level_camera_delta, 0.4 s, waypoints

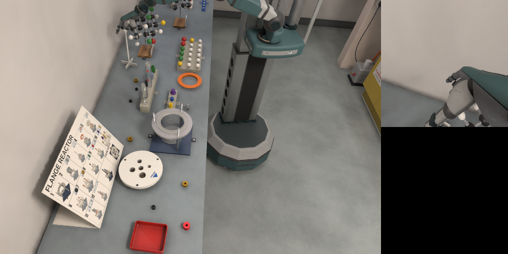R -300 892 1461, -11 96 -25, -95 -3 30, 72, tips 15 -12 123, 15 106 124, 6 44 74. Base. Camera 1173, 4 74 67, 100 -5 0

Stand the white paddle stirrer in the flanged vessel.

R501500497500500500501t500500500i500500500m500500500 B435503449
